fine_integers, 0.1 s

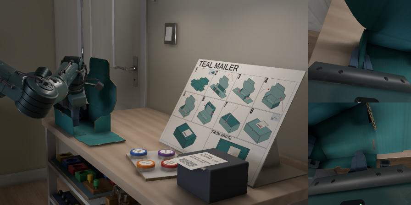R 477 -66 891, 11 26 -96, -4 -96 -27, 0. L 550 105 875, 66 0 -75, 0 -100 0, 9. Base. Camera 43 -1301 1204, 51 84 -18, 86 -52 1
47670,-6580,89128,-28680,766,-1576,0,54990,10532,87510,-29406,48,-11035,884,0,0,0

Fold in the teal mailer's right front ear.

49281,-9528,90272,-28505,1109,-3658,0,55012,10479,87186,-29292,-32,-11308,0,-5,-1,-1
